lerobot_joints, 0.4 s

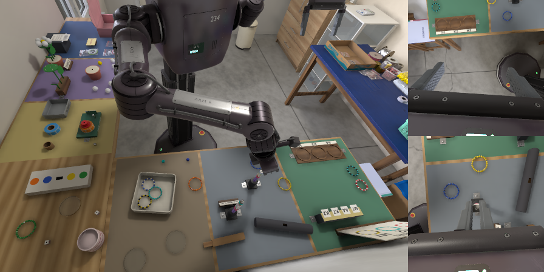R joints 91 20 -95 77 -60 7 -101, 582 33 200, 14 41 -90, 94 -33 0, 11. L joints 62 137 -27 129 -77 48 -100, 285 421 456, 41 -14 -90, -48 -88 -8, 110. Torso joints 779. Base. Camera 705 -348 794, -46 33 -82, 48 87 8
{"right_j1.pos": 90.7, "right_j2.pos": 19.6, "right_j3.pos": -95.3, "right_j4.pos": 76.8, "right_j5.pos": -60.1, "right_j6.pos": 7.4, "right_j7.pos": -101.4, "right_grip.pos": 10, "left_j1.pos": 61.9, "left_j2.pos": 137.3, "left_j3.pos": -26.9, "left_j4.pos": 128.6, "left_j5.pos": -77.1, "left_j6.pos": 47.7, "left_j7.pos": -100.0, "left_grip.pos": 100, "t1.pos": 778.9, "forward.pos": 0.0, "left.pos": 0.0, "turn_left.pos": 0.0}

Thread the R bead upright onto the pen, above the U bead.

{"right_j1.pos": 90.2, "right_j2.pos": 19.6, "right_j3.pos": -95.5, "right_j4.pos": 76.8, "right_j5.pos": -59.7, "right_j6.pos": 7.1, "right_j7.pos": -101.5, "right_grip.pos": 0, "left_j1.pos": 61.9, "left_j2.pos": 137.3, "left_j3.pos": -27.0, "left_j4.pos": 128.6, "left_j5.pos": -77.1, "left_j6.pos": 47.7, "left_j7.pos": -100.0, "left_grip.pos": 100, "t1.pos": 779.0, "forward.pos": 0.0, "left.pos": 0.1, "turn_left.pos": 0.0}
